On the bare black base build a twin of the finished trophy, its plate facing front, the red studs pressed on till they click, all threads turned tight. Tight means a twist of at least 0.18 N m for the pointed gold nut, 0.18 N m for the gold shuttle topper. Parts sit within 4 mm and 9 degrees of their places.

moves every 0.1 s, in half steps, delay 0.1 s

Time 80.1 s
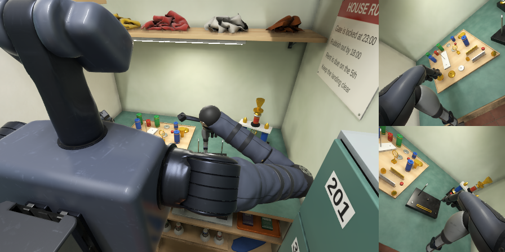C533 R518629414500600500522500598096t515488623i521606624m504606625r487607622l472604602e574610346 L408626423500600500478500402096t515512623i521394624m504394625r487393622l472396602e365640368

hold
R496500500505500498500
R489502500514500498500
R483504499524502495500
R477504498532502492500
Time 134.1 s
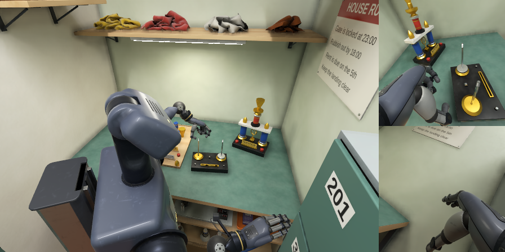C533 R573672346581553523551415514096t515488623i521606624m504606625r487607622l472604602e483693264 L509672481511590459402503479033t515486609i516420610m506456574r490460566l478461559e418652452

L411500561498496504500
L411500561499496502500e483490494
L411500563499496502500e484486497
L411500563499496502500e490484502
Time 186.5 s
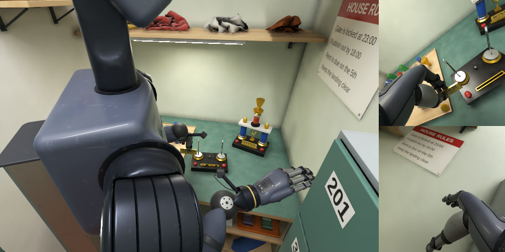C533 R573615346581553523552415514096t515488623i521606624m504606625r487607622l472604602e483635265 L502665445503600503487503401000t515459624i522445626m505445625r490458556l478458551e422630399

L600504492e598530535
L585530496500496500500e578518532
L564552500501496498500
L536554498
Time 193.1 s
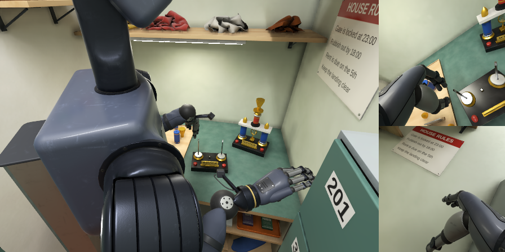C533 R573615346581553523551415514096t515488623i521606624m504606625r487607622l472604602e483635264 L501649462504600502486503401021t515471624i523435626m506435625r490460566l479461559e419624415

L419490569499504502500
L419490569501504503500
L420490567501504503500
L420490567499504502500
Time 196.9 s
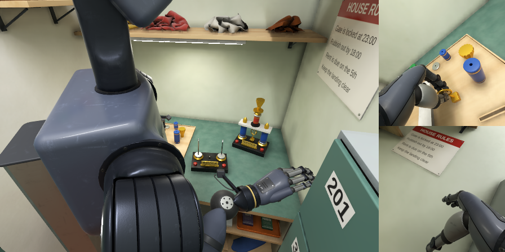C533 R573615346581553523551415514096t515488623i521606624m504606625r487607622l472604602e483635264 L452677503500600500479500402001t515463625i524447626m507446626r490460566l479461559e403614413

Lt501484493i498507496m499505496r500499498l500500498
Lt503474489i497510495m499509494r500500497
Lt503475489i497512495m499511494r500500497l501500497
Lr500500497
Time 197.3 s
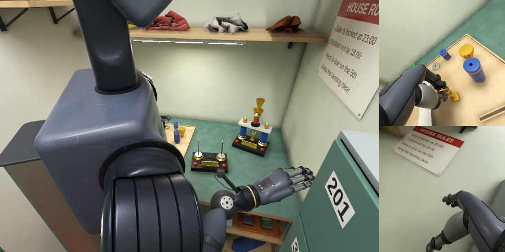C533 R573615346581553523551415514096t515488623i521606624m504606625r487607622l472604602e483635264 L452677503500600500479500402000t515460624i523447625m507446625r490460563l479461557e403614413

L500492500i497513494r500500497l501500498
L500482500r500500497l500500498
L500470500r500500497l500500498
L500460500
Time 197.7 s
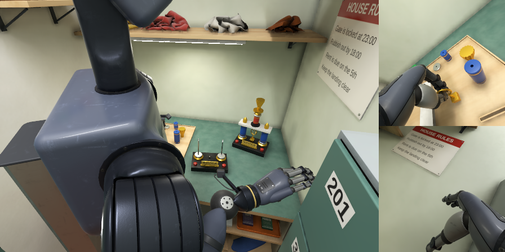C533 R574615346581553523551415514096t515488623i521606624m504606625r487607622l472604602e483635264 L453674503500600500479500402000t515460624i523447625m507446625r491460560l479460554e402613413

L500460500r499499498l500499498
L500466500
L501478498e489488506
L500488500r500499498l500499499
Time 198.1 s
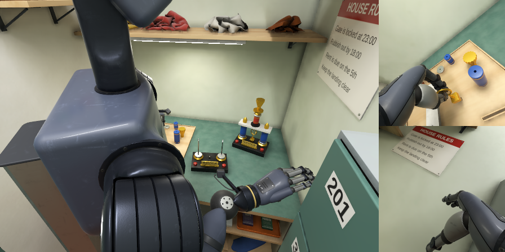C533 R574615346581553523552416514096t515488623i521606624m504606625r487607622l472604602e483635264 L452667503500600500479500402000t515460624i523447625m507446625r490459558l479459552e400611414

hold
L500498500
Li498512495r500498499
hold
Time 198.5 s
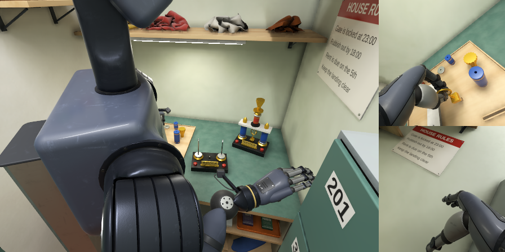C533 R573615346581553523551415514096t515488623i521606624m504606625r487607622l472604602e483635265 L453666503500600500479500402000t515460624i523447625m507446625r490458556l478459551e399610414

L500496500
L503474499
L512450499
L537436497500498500500
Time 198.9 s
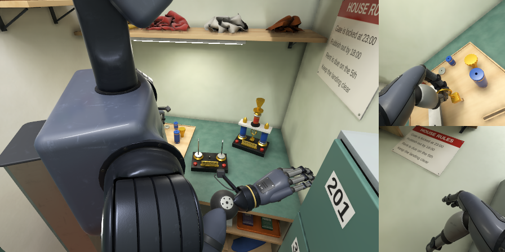C533 R573615346581553523551415514096t515488623i521606624m504606625r487607622l472604602e483635265 L454661503500600500479500402000t515460624i524448625m507446625r490457556l478459551e398609415

L563436495500496500500
L588456493500494500500
L604482492500492500500
L609494487500492500500
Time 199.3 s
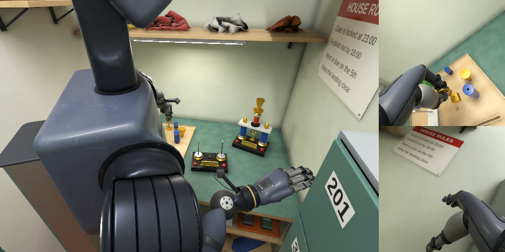C533 R573615346581553523551415514096t515488623i521606624m504606625r487607622l472604602e483635265 L471651501500600500483500401000t515460624i524448625m507446625r490457556l478459551e407613423

L607498480499492502500e566522543
L601500464500492500500e564522533
L596498451500494500500
L588500436500494500500
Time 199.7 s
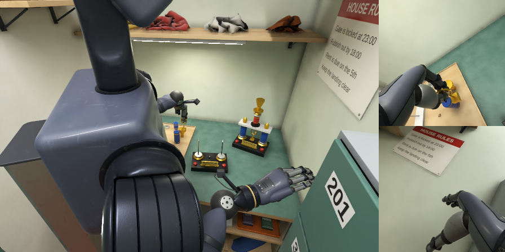C533 R573615346581554523552416514096t515488623i521606624m504606625r487607622l472604602e483635265 L493651494500600500489500401000t515460624i524448625m507446625r490457556l478459551e421618430

L581498427500494500500
L572500418500494500500
L565500413500494500500t504476489
L560506409500494500500e552528477
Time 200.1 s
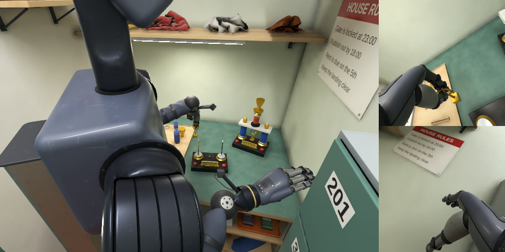C533 R574615346581553523552416514096t515488623i521606624m504606625r487607622l472604602e483635265 L509651477500600501494501400000t515460624i525447625m507446625r490457556l478459551e433625428

L559514412500494500500e551526474
L550538426498494499500e541524468
L539560443
L522560466
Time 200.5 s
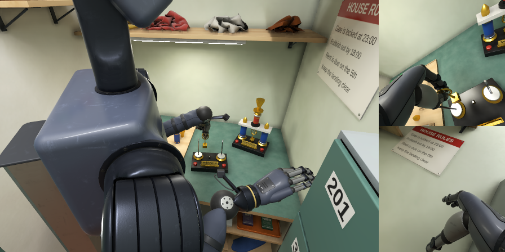C533 R574615346581553523552416514096t515488623i521606624m504606625r487607622l472604602e483635265 L520659461500600501498501400000t515460624i525447625m507446625r490457556l478459551e442630421

L508546486500500500500
L501530498
L500516500
hold
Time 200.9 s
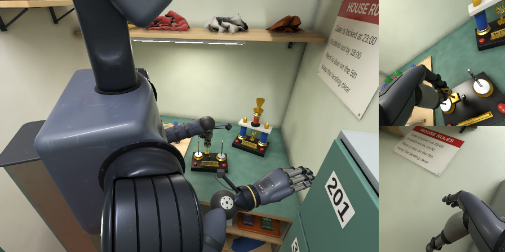C533 R573615346581553523551415514096t515488623i521606624m504606625r487607622l472604602e483635265 L522666459500600501498501400000t515460624i525447625m507446625r490457556l478459551e442631418

Lt504477490i496513494
hold
hold
L515506500502498501500
L529512500504498502500
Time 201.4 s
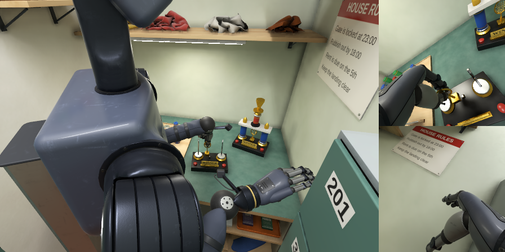C533 R573615346581553523551415514096t515488623i521606624m504606625r487607622l472604602e483635265 L523667459499600501498501400000t516460624i524447625m507446625r490457556l478459551e444631418

L525514498
L512514499
L502512501
L497510501
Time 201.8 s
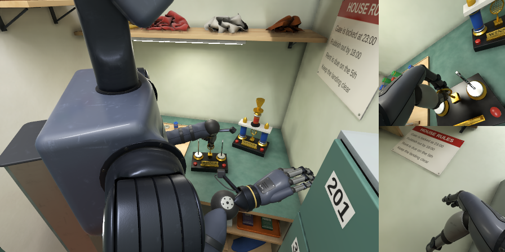C533 R574615346581554523552416514096t515488623i521606624m504606625r487607622l472604602e483635265 L526670459499600502499502400000t516460624i524447625m507446625r490457556l478459551e447632417

L498506499
hold
hold
hold
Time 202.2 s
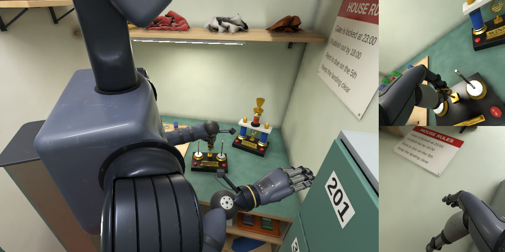C533 R574615346581553523552416514096t515488623i521606624m504606625r487607622l472604602e483635265 L526670459499600502499502400000t516460624i524447625m507446625r490457556l478459551e447632417

L500504500
L500508500
L500510500
L500508500
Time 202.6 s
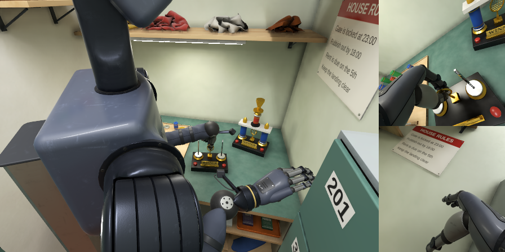C533 R573615346581553523551415514096t515488623i521606624m504606625r487607622l472604602e483635265 L526672459499600502499502400000t516460624i524447625m507446625r490457556l478459551e447632417

L500506500
hold
hold
hold
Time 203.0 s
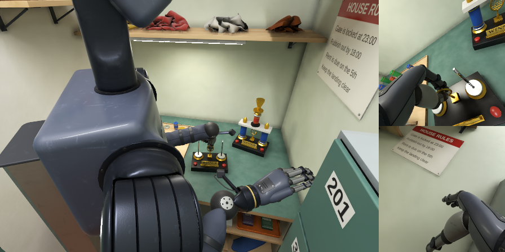C533 R573615346581553523551415514096t515488623i521606624m504606625r487607622l472604602e483635265 L526672459499600502499502400000t515460624i524448625m507446625r490457556l478459551e447632417

L500502500t503482493i497510496m499509496
Lt501494498i499503499m500503499
Lt500501500i500499500m500499500
Lt500502500i500498500m500498500
Lt500503500i500497500m500497500
Lt500503500i500496500m500496500
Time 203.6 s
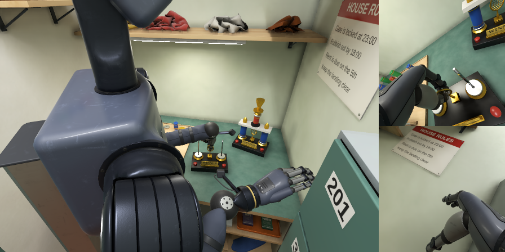C533 R573615346581553523551415514096t515488623i521606624m504606625r487607622l472604602e483635264 L526672459499600502499502400003t515463624i524445625m507444625r490457556l478459551e447632417

Lt500511500i500487500m500488500r500502504l500501502
L500498500t500519500i500482500m500481500l501502506
Lt500517500i499484500m500484500r500502507
Li500489500r500500504l500500503
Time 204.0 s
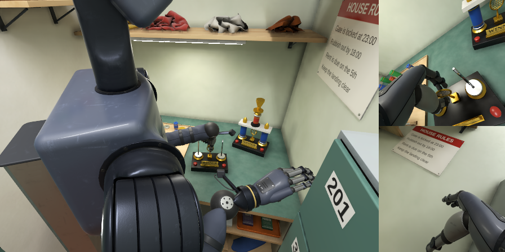C533 R574615346581553523551415514096t515488623i521606624m504606625r487607622l472604602e483635265 L526673459499600502499502400033t515477625i524430625m507428625r490459560l479460555e447632417

Li500495500r500500503l500500502
Lr500500502l500500502
Lr500500502
Lr500500502
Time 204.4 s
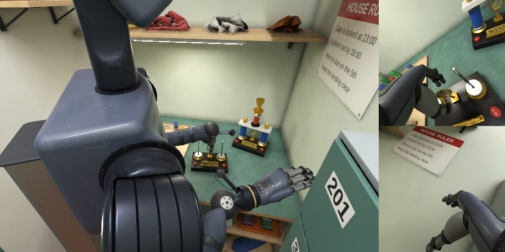C533 R574615346581553523551415514096t515488623i521606624m504606625r487607622l472604602e483635265 L526672459499600502499502400046t515484624i524423625m507423625r490459566l478460559e447632417

hold
Lr500501501
hold
L500498500
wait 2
L500494500
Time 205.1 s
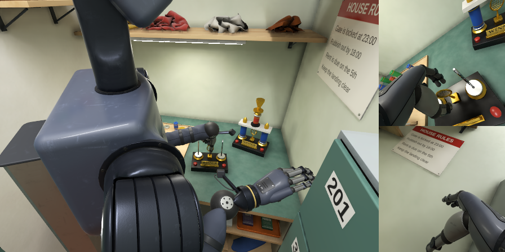C533 R574615346581553523551415514096t515488623i521606624m504606625r487607622l472604602e483635265 L526672459499600502499502400046t515484624i524423625m507423625r490460566l478460559e447632417

L500472500e501496512
L497446501
L489420506
L476410515500498500500
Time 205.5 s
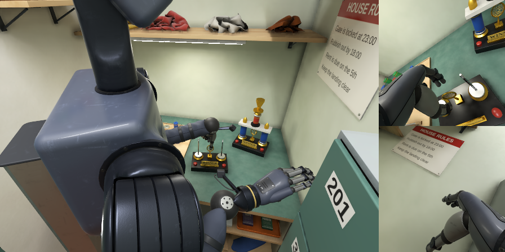C533 R574615346581553523552415514096t515488623i521606624m504606625r487607622l472604602e483635265 L525661459499600502499502400046t515484624i524423625m507423625r490460566l478460559e447631420

L450426534500494500500
L425454550499490502500e450482524
L410480559499488502500e434480516
L406496563500488500500e428480505
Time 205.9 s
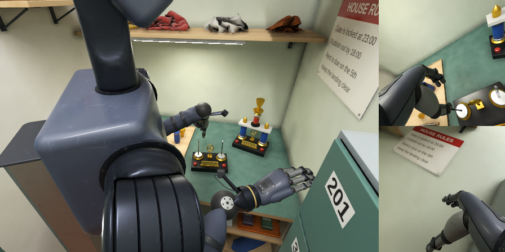C533 R574615346581553523551415514096t515488623i521606624m504606625r487607622l472604602e483635264 L511650469499600502505502400046t515484624i524423625m507423625r490460566l478460559e438628424

L406502563500490500500e428480499
L407502561500490500500e433478494
L407504561500488500500e441478491
L407504561500488500500e446478489
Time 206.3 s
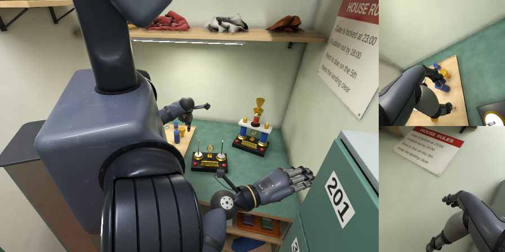C533 R574615346581553523551415514096t515488623i521606624m504606625r487607622l472604602e483635264 L490651483499600501513502401046t515484624i524423625m507423625r490460566l478460559e423623423

L407504561500488500500e451480491
L406502563500488500500e456480491
L406502563500488500500e462480492
L407502561502488501500e468480494
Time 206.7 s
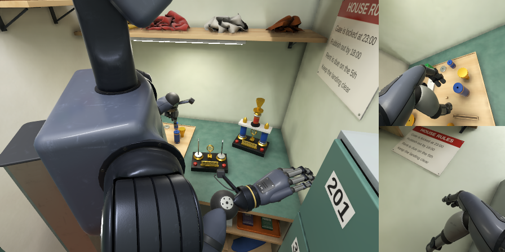C533 R573615346581553523551415514096t515488623i521606624m504606625r487607622l472604602e483635264 L470651496500600501522501402046t515484624i524423625m507423625r490460566l478460559e413619421

L407504561502488501500e470482498
L407504561500488500500
L405502561500490500500
L404502562500490500500
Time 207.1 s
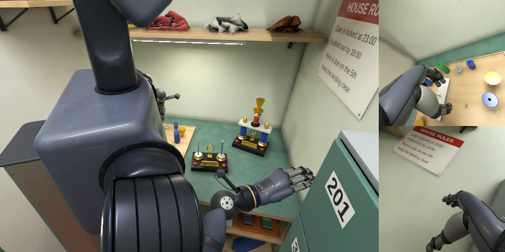C533 R573615346581553523552416514096t515488623i521606624m504606625r487607622l472604602e483635264 L449652510500600500530500405046t515484624i524423625m507423625r490460566l478460559e408615421

L407502561500488500500
L407502561502488501500
L407504561502488501500e490476526
L407504561500488500500e492472532
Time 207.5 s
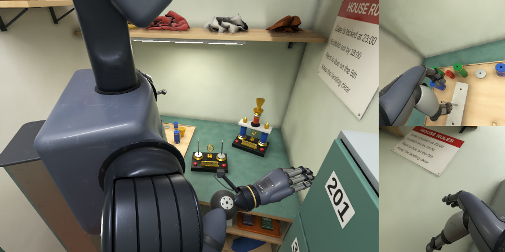C533 R574615346581553523551415514096t515488623i521606624m504606625r487607622l472604602e483635264 L429653523500600500538500408046t515484624i524423625m507423625r490460566l478460559e406610426

L407506561500488500500
L410514560502490501500
L424538552502490501500
L441560539501492503500
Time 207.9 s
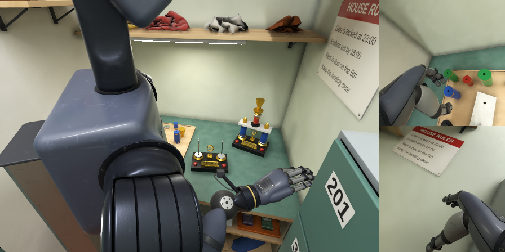C533 R573615346581553523551415514096t515488623i521606624m504606625r487607622l472604602e483635264 L410657536501600500545499411046t515484624i524423625m507423625r490460566l478460559e407605434

L465562524
L487550510
L497532501
L500514500
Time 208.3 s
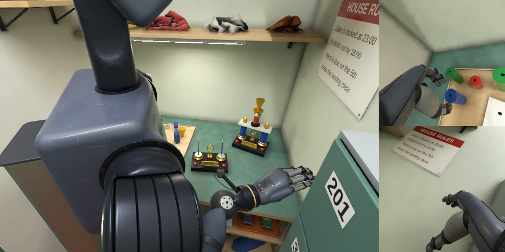C533 R573615346581553523552416514096t515488623i521606624m504606625r487607622l472604602e483635264 L405668539500600500547500412046t515484624i524423625m507423625r490460566l478460559e412606438

L501506498500498500500
hold
hold
hold
L500518500
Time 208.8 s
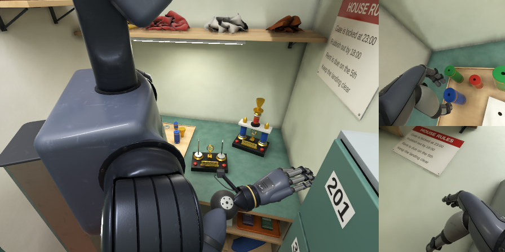C533 R573615346581553523551415514096t515488623i521606624m504606625r487607622l472604602e483635264 L405669539500600500547500412046t515484624i524423625m507423625r490460566l478460559e412606438

L500536500
L502542501
L502538501
L500530500
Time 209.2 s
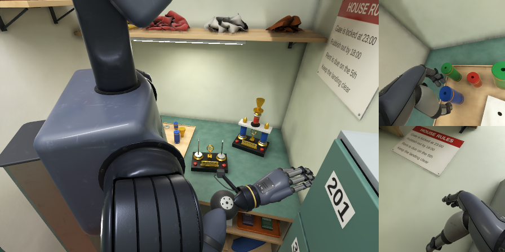C533 R573615346581553523552415514096t515488623i521606624m504606625r487607622l472604602e483635264 L405676539500600500547500412046t515484624i524423625m507423625r490460566l478460559e416607440

L498520499
L499510497
hold
hold
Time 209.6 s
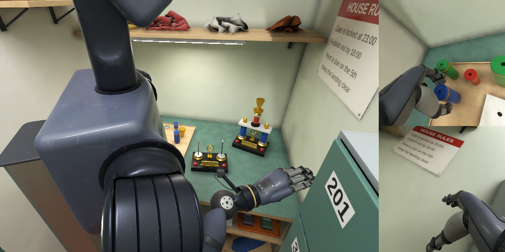C533 R573615346581553523551415514096t515488623i521606624m504606625r487607622l472604602e483635264 L405680539500600500547500412046t515484624i524423625m507423625r490460566l478460559e417608440

L500500500
Lt500496500i500504500m499504500
Lt500495500i500505500m499505500
Lt500495500i500505500m500505500
Lt500496500i500505500m500505500
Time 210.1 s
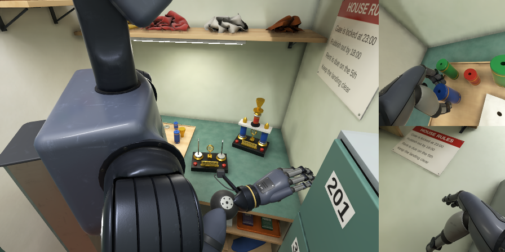C533 R573615346581553523551415514096t515488623i521606624m504606625r487607622l472604602e483635264 L405680539500600500547500412037t515480624i524427625m506428625r490460566l478460559e417608440

Lt500496500i500505500m500505500
Lt500496500i500505500m500505500
Lt500501500i500503500m500499500
Lt500492498i499503499m500503499r500500499
